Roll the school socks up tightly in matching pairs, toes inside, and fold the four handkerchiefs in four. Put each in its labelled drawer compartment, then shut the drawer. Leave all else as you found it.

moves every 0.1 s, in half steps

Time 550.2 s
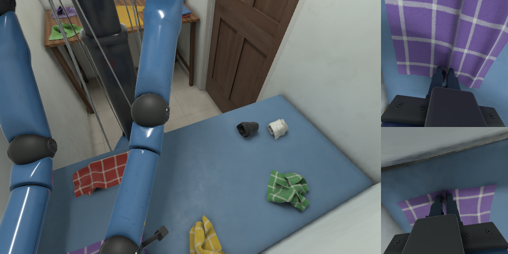C553 R419673235500600499465501594012e399610312 L466673255500600500459500591013e476592331

hold
hold
R500508500502500501494 L501512503500500500494
R500510500502500501494 L501512503500500500494
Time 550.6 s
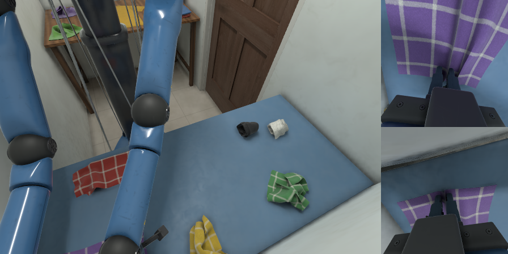C553 R419673235500600500465500594012e399609312 L466673255500600499459501591013e476592331

R500508500500500500494 L501512503502500501494
hold
R498510499 L502512501500500500495
R498510499501500498495 L502512501500500500495
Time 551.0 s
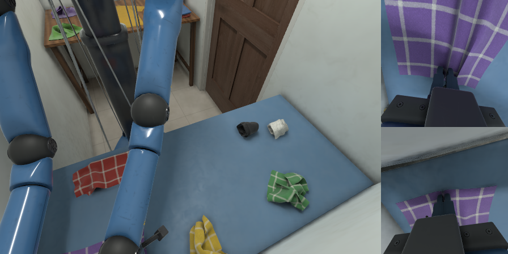C553 R419673235500600499465501594003e399610312 L466673255500600499459501591009e476592331

L501512503500500500495
R500510500502500501500
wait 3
L502512501
hold
